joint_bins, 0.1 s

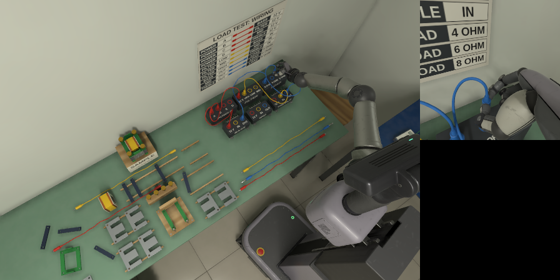R joints 107 51 28 69 28 15 -14, 660 -416 116, 62 33 -71, 47 -88 0, 2, tips 14 28 90, 17 47 92, 5 38 52, -9 37 47. Torso joints 797. Base. Camera 224 442 1329, 28 -28 -92, -68 -73 1

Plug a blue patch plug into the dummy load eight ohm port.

129 126 125 127 132 126 127 0 128 128 128 128 128 128 128 128 128 128 128 128 128 128 128 128
